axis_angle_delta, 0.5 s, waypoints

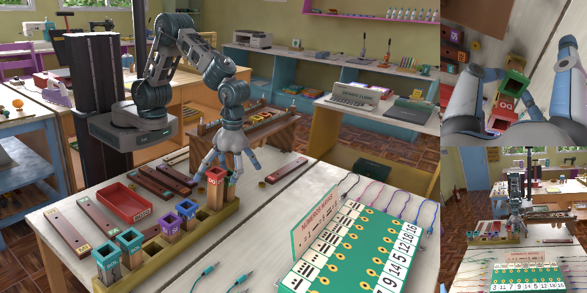R 609 -8 144, 0 0 -100, 91 -40 0, 45, tips 0 -32 157, 108 0 151, 0 32 157, -108 0 150. Base. Camera 1121 -672 642, -58 69 -44, 75 66 5

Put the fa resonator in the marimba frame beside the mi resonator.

position: -0.7 0.8 8.0; rotation: -0.02 -0.08 -1.00 0.1; gripper: 3.0; thumb: 0.0 0.9 -0.3; index: -0.3 0.0 0.2; middle: 0.0 -1.4 -0.5; ring: 1.0 0.0 0.5
